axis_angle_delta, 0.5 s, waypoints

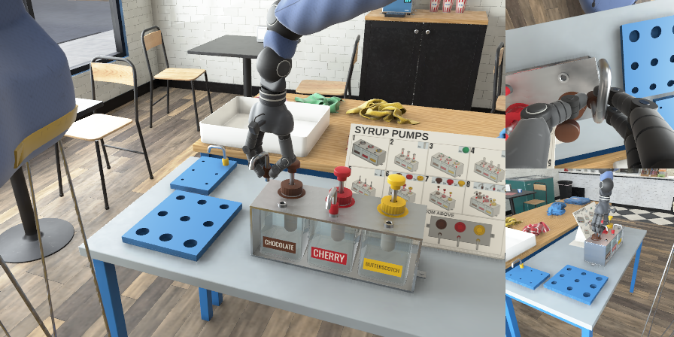R 507 -430 228, 8 6 -100, 38 92 9, 7, tips 0 -14 175, 15 15 177, -15 16 178. Base. Camera -485 -648 727, 87 23 -44, 24 -97 -2

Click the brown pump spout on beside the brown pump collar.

position: -3.7 -4.6 -1.9; rotation: 0.03 0.02 1.00 15.4; gripper: 0.0; thumb: 0.0 2.9 -1.7; index: 0.0 -2.3 -1.1; middle: 0.0 -2.5 -1.2
base: 0.0 0.0 0.0
